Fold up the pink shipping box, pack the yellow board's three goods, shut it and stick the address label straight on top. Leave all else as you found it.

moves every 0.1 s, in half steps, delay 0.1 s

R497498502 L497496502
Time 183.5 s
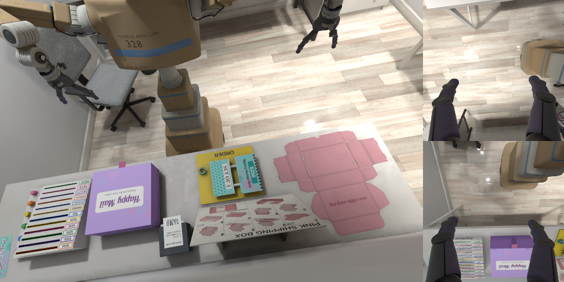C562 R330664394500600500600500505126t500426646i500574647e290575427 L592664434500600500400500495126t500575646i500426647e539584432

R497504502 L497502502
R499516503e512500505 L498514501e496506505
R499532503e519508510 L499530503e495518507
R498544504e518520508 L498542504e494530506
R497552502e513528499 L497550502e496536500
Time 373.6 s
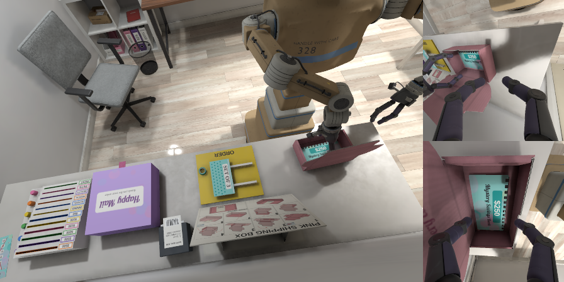C562 R590711345520598496496505600079t500452646i500547647e530625372 L649702361454583470587549501031t500524646i500477646e722631417

R381484497496556489500
R376490497494560490500e368504518
R375492495494562490500e375504530
R380490495496560489500e388508539
R379494491496556489500e397514545
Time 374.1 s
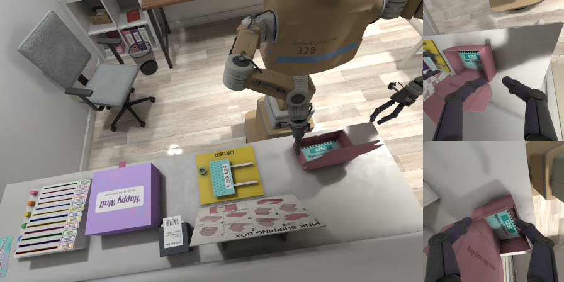C562 R562708343524595480543508590079t500452646i500547647e495627378 L649702361454583470587549501031t500524646i500477646e722632417

R381504478495548491500
R384514467496540493500
R384516463497538495500
R387514463495536496500
R387514463495538496500
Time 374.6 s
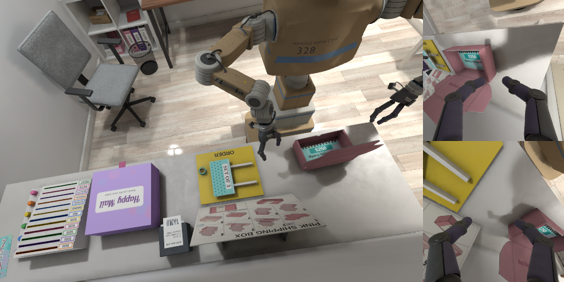C562 R531711335521592468576506565079t500452646i500547647e474633391 L649702361454583470587549501031t500524646i500477646e722631417

R387514463494538494500e464514537
R387514463494538494500
R390512464494536494500
R390512464495536496500
R387514463497538495500
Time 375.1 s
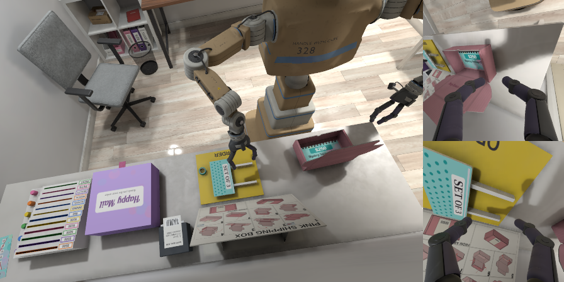C562 R501715325513590458593503535079t500452646i500547647e465637401 L649702361454583470587549501031t500524646i500477646e722631417

R390514464494538494500
R410510471495530496500
R454502487497516499500
R492496498
R504496502
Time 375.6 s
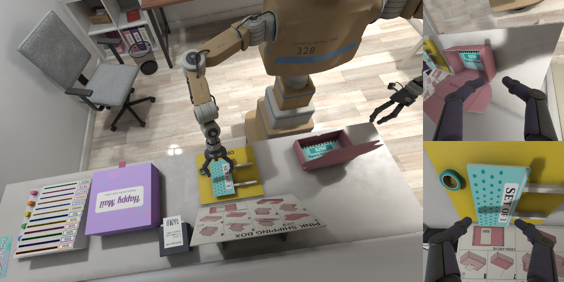C562 R479718318506588454599500512079t500452646i500547647e464639402 L648702361454583470587548501031t500524646i500477646e722631417

hold
R501500502t500489500i500512500
R503508501t500486500i500514500
R503516501
R502518499
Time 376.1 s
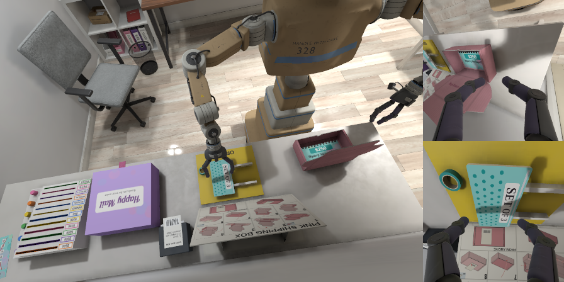C562 R479720318506588454599500512101t500440647i500558647e464640402 L648702361454583470587548501031t500524646i500477646e722631417

R502518499
R503518501500502500500
R503516501
R503514501
R503516501
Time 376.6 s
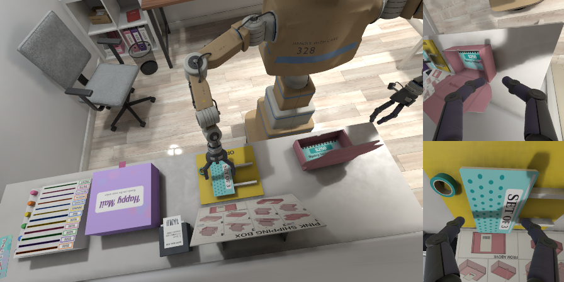C562 R480726317505588454599500511106t500438646i500561647e466642400 L649702361454583470587548501031t500524646i500477646e722631417

R501524502e508508491
R499524503e508508491
R501512502e507506492
Re506498494
hold
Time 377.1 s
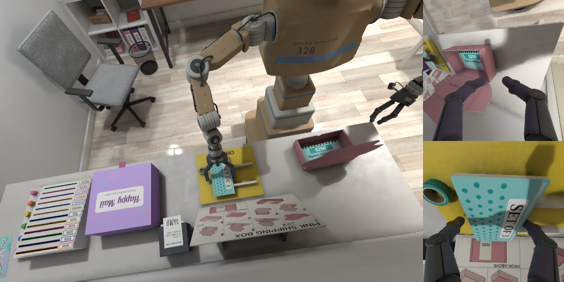C562 R479731317505589454599500511106t500438646i500561647e467644399 L649702361454583470587548501031t500524646i500477646e722631417

hold
Rt500511500i500490500
Rt500504500i500496500
Rt500502500
Rt500500499i500496500
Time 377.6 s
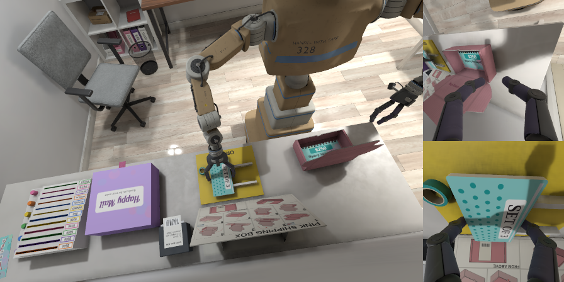C562 R480731317505588454599500511096t500443647i500556647e467643399 L649702361454583470587548501031t500524646i500477646e722631417

Ri500496500
Rt500503500i500496500
Rt500500501i500499500
Rt500504501i500494501
Rt500508500i500489500
Rt500510500i500486500
hold
Rt500510500i500485500
R502488503
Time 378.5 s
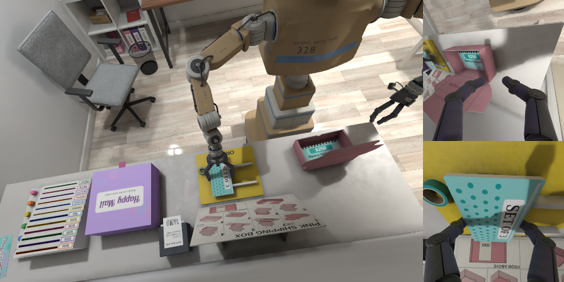C562 R480731317505588454599500511090t500445646i500552647e467643399 L649702361454583470587548501031t500524646i500477646e722631417

R502470503
R506448503
R513432506
R515422510
R517420509
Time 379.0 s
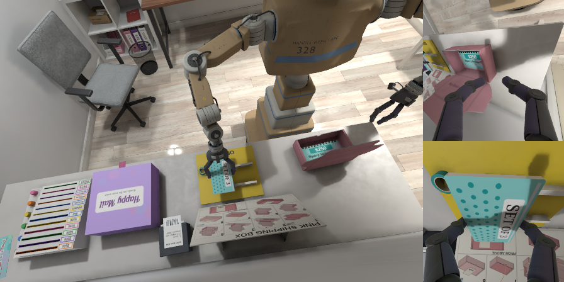C562 R481718318505588453599500511090t500446646i500552647e464638402 L648702361454583470587548501031t500524646i500477646e722631417

R534432515500486500500
R571460528500456500500
R604482540500432500500
R613492544500426500500
R614492543502424499500
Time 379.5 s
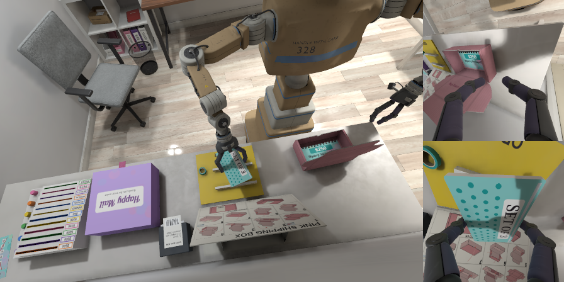C562 R501709325523588459587501550090t500446646i500552647e464635403 L648702361454583470587548501031t500524646i500477646e722631417

R614492543502422499500e522486469
R614492543501422497500e529484462
R617492543499422498500e540488454
R615492540500426500500e553488444
R614492538500428500500e566484439
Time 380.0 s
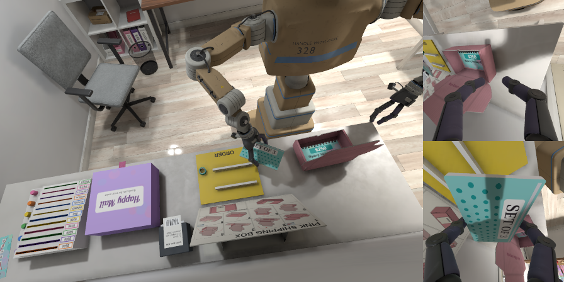C562 R532707336544588483535500594090t500446646i500552647e472632393 L649702361454583470587548501031t500524646i500477646e722631417

R615496536500436500500e575484438
R610502527499454503500
R609506521498470508500
R606510515496484509500
R605512511496490509500
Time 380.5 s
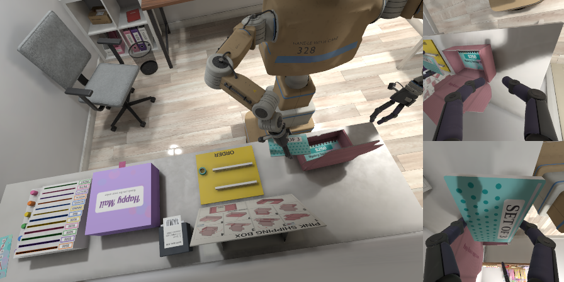C562 R561709342542591500496502600090t500446646i500552647e492629379 L649702361454583470587549501031t500524646i500477646e722631417

R607512510496492509500
R604510509496492509500
R603512510494492510500
R603512510494490510500
R602512509496492509500
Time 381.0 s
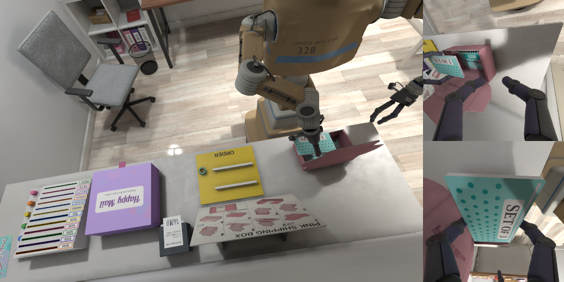C562 R589713344533594500487504599090t500446646i500552647e520630371 L649702361454583470587549501031t500524646i500477646e722631417

R581508509497494506500
R541502507498496504500
R509498504
hold
hold
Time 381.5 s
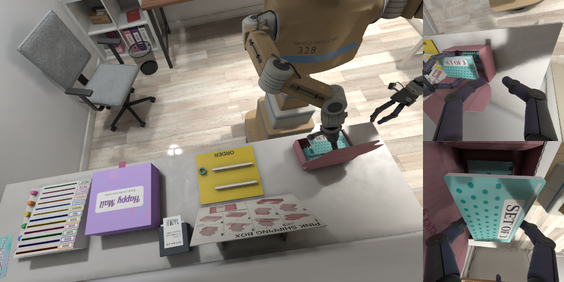C562 R600715345530595500484505599090t500446646i500552647e533631371 L649702361454583470587549501031t500524646i500477646e722631417

hold
R498520497500500504500
R497544490502500508500
R498554489503500505500
R499548494502500503500
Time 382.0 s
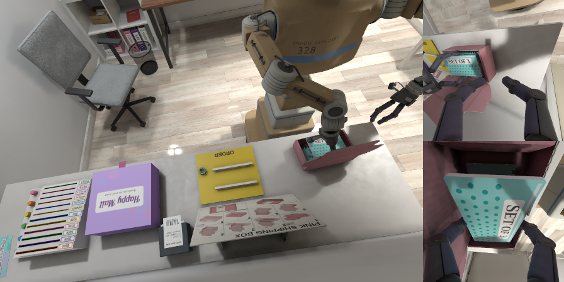C562 R600722343526596502484503599090t500446646i500552647e539635372 L649702361454583470587549501031t500524646i500477646e722631417

R496542498
R498530501500500500500
R496520505
hold
hold
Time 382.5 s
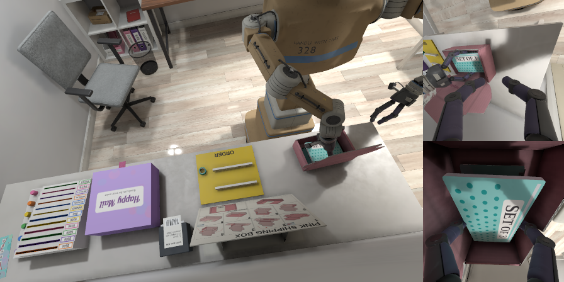C562 R600729342525597503484502599089t500445646i500551647e541640372 L649702361454583470587549501031t500524646i500477646e722631417

hold
R494498506t500508501i500491500
R493498504t500503500i500497500
Rt500499500i500501500
Rt500497500i500503500
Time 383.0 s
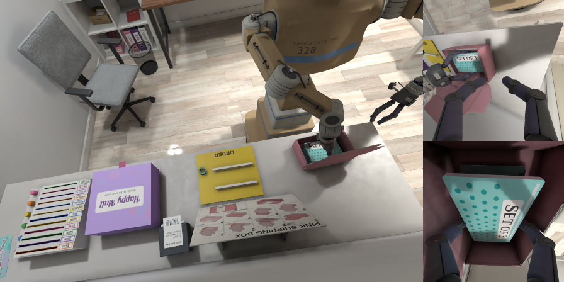C562 R600730342525597502484502599091t500444646i500551647e541640372 L649702361454583470587549501031t500524646i500477646e722631417

Rt500495500i500505500
Rt500495500i500509500
Ri500510499
Rt500506500i500497499
Rt500508500i500493499
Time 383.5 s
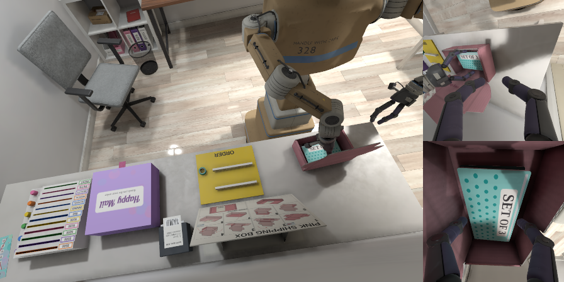C562 R600729342525597502484502599092t500443647i500552648e541640372 L649702361454583470587549501031t500524646i500477646e722631417

hold
Rt500505500i500496500
Rt500504500i500496500
Rt500504500i500496500
Rt500504499i500495499
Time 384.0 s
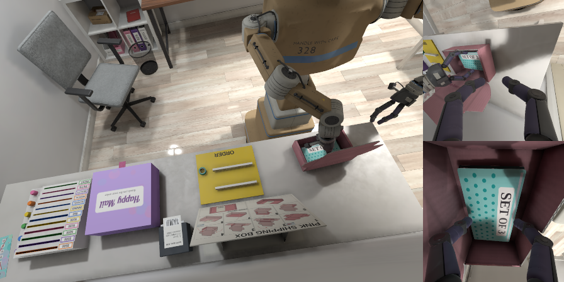C562 R600730342526597502484502599074t500453647i500544647e541640372 L649702361454583470587549501031t500524646i500477646e722631417

R496486505t500512499i500484498
R495464503t500523496i500468493
R490444506t500534491i500455484
R485432511t500529491i500465486e482448501
R468428512500506500500t500487504i500521506e463446500
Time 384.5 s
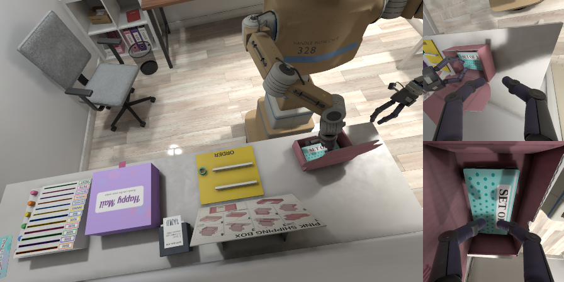C562 R598720343526597502484502599000t500488639i500501635e537633372 L649702361454583470587549501031t500524646i500477646e722631417

R447436512500516500500i500532511
R421452506501530497500i500529509
R396472500501548497500
R380486495501558497500t500499499
R377490494500562496500
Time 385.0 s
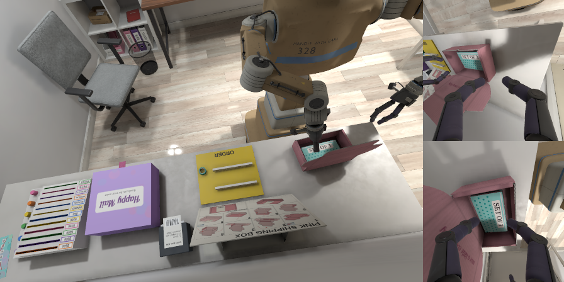C562 R573709343527596491522503598051t500466646i500533647e511627373 L649702361454583470587549501031t500524646i500477646e722632417

R382490496500562496500
R378490496498564497500t500499500
R378496492499562498500e414500540
R376506486499560498500
R374512482499560498500
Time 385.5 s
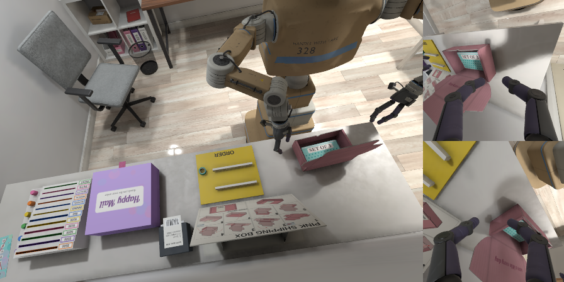C562 R544709341521595477568503574052t500465646i500534647e485628383 L649702361454583470587549501031t500524646i500477646e722631417

R375516484500558500500
R375516484500558500500
R377516483498560501500
R377516483497560499500
R376516481497560499500e467510535
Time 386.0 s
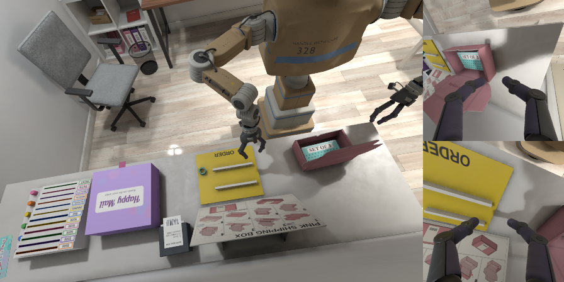C562 R511714336508595468596502529052t500465646i500534647e470634395 L649702361454583470587549501031t500524646i500477646e722632417

R376514481497560499500
R376514481498560501500
R377516483500560500500
R379514482498560501500
R376516481497560499500
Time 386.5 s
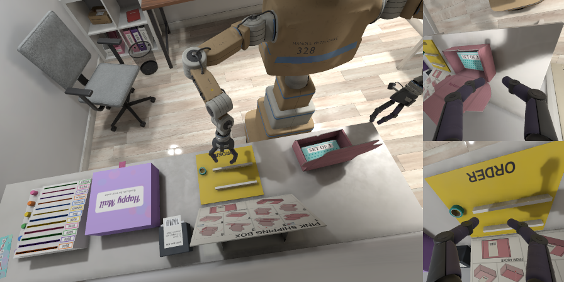C562 R477718331491594468596500474052t500465646i500534647e465637401 L649702361454583470587549501031t500524646i500477646e722632417

R381514481497558499500
R409510486498546501500
R455502494
R492496498498506501500
hold
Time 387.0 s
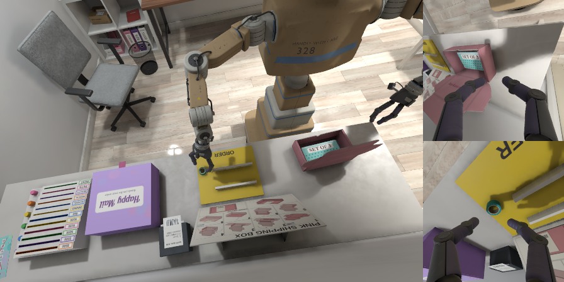C562 R458721328482594472584499445052t500465646i500534647e466639399 L648702361454583470587548501031t500524646i500477646e722631417

hold
R497518499e508502486
R491540496
R490540494
R495528499
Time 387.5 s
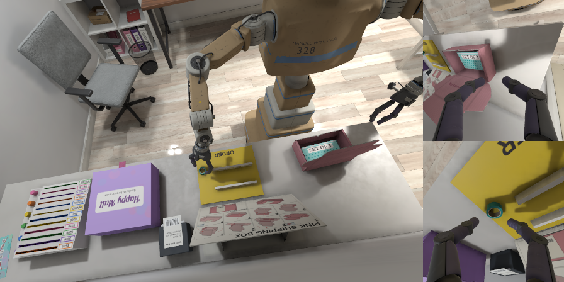C562 R457728326482594472584500445052t500465646i500534647e468641397 L648702361454583470587548501031t500524646i500477646e722631417

R498526501
R501528502
R501518502
hold
hold
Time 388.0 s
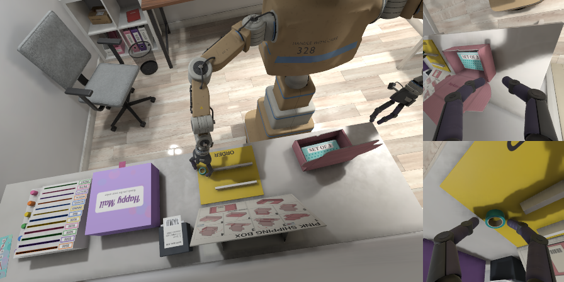C562 R456733326482594471584499445052t500465646i500533646e469644396 L649702361454583470587549501031t500524646i500477646e722631417

Ri500501500
Rt500505500i500495500
Rt500511500i500489500
R502500503501500502500t500511500
Rt500510500i500488500
Rt500502499i500497499
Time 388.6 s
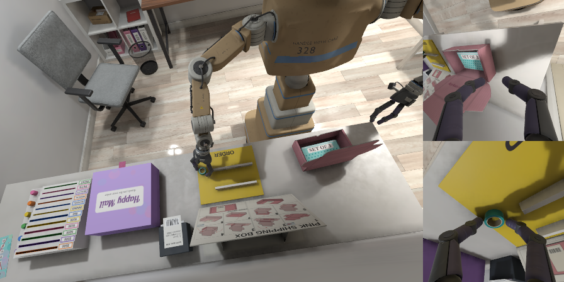C562 R456733326482594471584499445040t500473647i500529647e469644396 L649702361454583470587549501031t500524646i500477646e722631417

Rt500505498i500493498
Rt500508497i500488496
R500500504i500487497
hold
Rt500509498i500492499
R504494502
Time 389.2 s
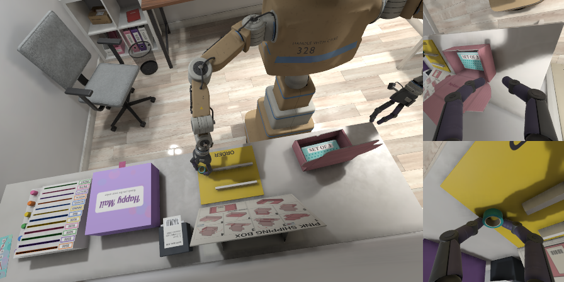C562 R456734326482594471584500445029t500476645i500521644e469644396 L648702361454583470587548501031t500524646i500477646e722631417

R504478502
R505458501t500510498i500491498
R510438501t500507499i500492498
R513424499t500503500i500495499
R518418499
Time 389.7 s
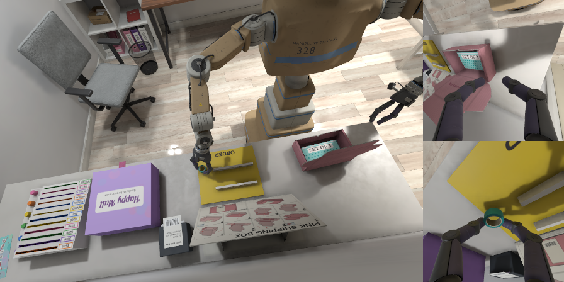C562 R457725326482594471584500445027t500478646i500522646e468639397 L648702361454583470587548501031t500524646i500477646e722631417

R527424498500498500500t500504499i500494499
R562450508500490500500t500506498i500493498
R602478517500480500500t500507498i500491497e506486494
R623492522501476502500i500490497e514486485
R626496522502474499500t500508497i500489496
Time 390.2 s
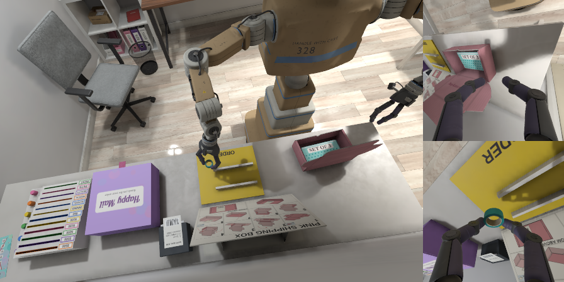C562 R473712327484594469588500453027t500478646i500522646e468633397 L648702361454583470587548501031t500524646i500477646e722631417

R631496524502474499500
R631496524502474499500t500509497i500488496
R626496522502474499500e545484458
R626496522501474497500e553478456
R626496522501474497500e561482454
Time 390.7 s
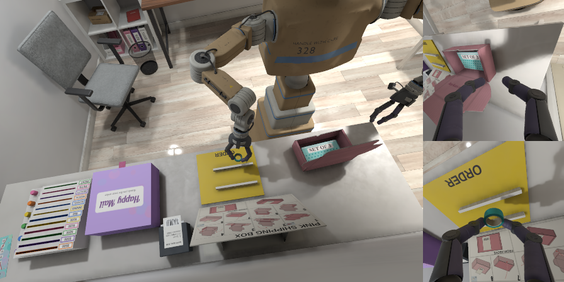C562 R507711332491594467597500475027t500478646i500522645e477630388 L649702361454583470587548501031t500524646i500477646e722631417

R627496524500474500500t500506499i500492498e568480454
R626496522500474500500t500505499i500493498e578476455
R628494521502474499500t500504499i500494499e586478457
R626494522502474499500i500495499e587488462
R623494522499476498500t500504499e588494468
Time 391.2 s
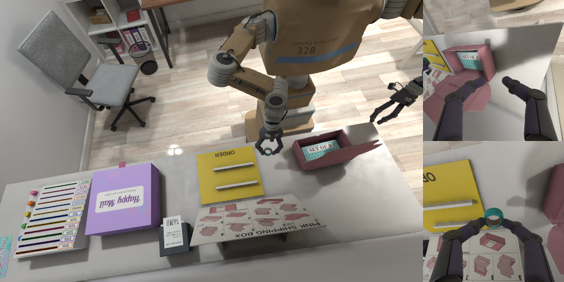C562 R541711337499594466600500498028t500478646i500522646e498625377 L649702361454583470587549501031t500524646i500477646e722631417

R622496520499476498500
R621500518502478499500
R617508518502484499500
R614518513
R613524511
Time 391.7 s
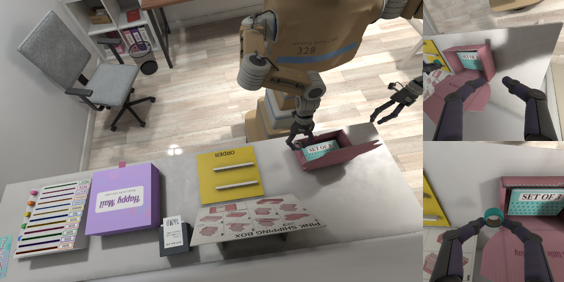C562 R573712341505594467599500516028t500478646i500522646e524627371 L649702361454583470587549501031t500524646i500477646e722631417

R605524511e605522507
R562514508t500505499i500492498
R521502504t500506498i500491497
Rt500505499i500492498
R496496500499498498500t500504499i500494498
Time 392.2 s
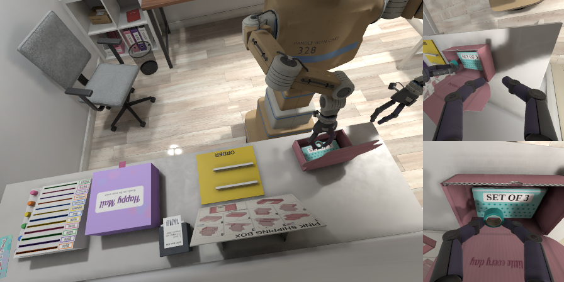C562 R591716342505594467599500516027t500478646i500522646e539629372 L649702361454583470587549501031t500524646i500477646e722631417

hold
hold
R498524501
R499548498
R501556497500498500500
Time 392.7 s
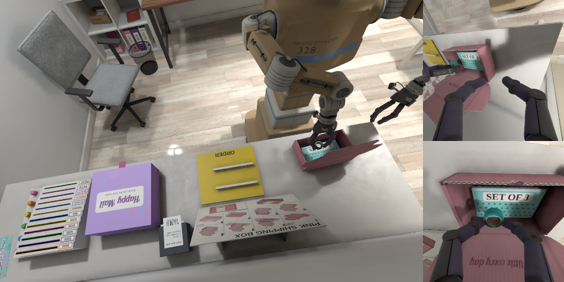C562 R591720342506594467599500517028t500478646i500522646e540633372 L649702361454583470587549501031t500524646i500477646e722631417

R502548499
R501536502
R498524501
R497512502
hold
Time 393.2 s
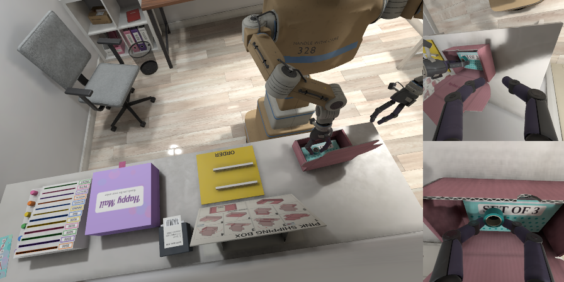C562 R592731341506594467598500518028t500478646i500522646e541639372 L649702361454583470587549501031t500524646i500477646e722631417

hold
Rt500502499i500497499
Rt500499500i500499500
Rt500498500i500502500
Rt500496500i500504500
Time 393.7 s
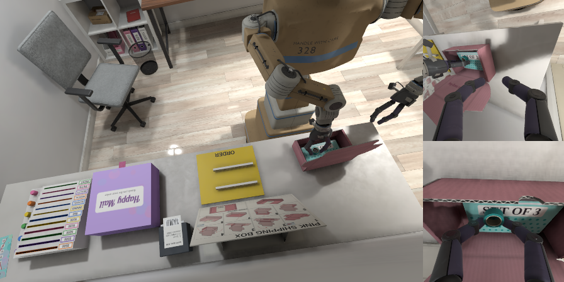C562 R592731341506594467598500518030t500477646i500523646e541639372 L649702361454583470587549501031t500524646i500477646e722631417

Rt500489500i500511500
R499498503t500488500i500509501
Rt500489500
hold
R497490502t500499500
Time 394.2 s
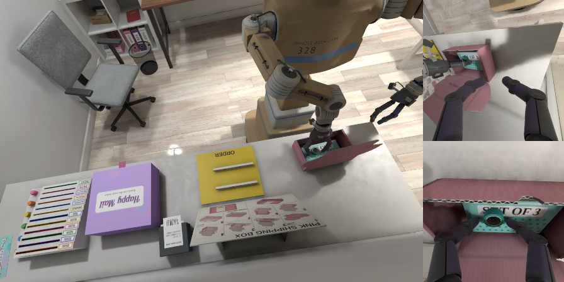C562 R592731341506594467598500518053t500463646i500532646e541639372 L649702361454583470587549501031t500524646i500477646e722631417

R498478504t500503500
R498468504t500504500
R498464504
R498470504
hold
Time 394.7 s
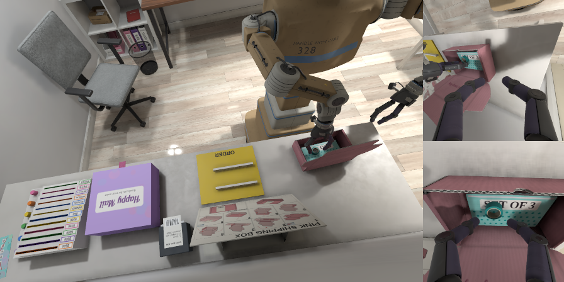C562 R592724342506594467598500518050t500466646i500533647e540635372 L649702361454583470587549501031t500524646i500477646e722631417

hold
hold
R480456518t500505500i500495500e484466500 L480502493489526493500
R463416533499496498500e456438500 L462508482479550487500
R448408525500482493500t500505500i500495500 L453512478472560484500
